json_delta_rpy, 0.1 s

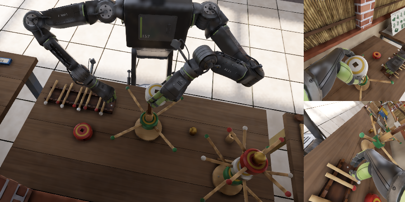R 273 -232 70, 0 -5 -100, 17 99 -5, 14, tips 15 32 124, 24 61 125, 6 61 125, -10 40 66, -21 39 60. L 416 6 356, -25 -42 -87, -88 47 2, 80, tips 15 -2 125, 24 -97 125, 6 -97 125, -10 -42 56, -22 -41 52. Base. Camera 893 -44 1073, -52 3 -85, -2 100 5

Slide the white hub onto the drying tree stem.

{"right": {"position": {"x": 0.0, "y": -0.4, "z": -0.1}}, "left": {"position": {"x": -3.6, "y": -5.9, "z": -2.4}, "grip": 0.68}}
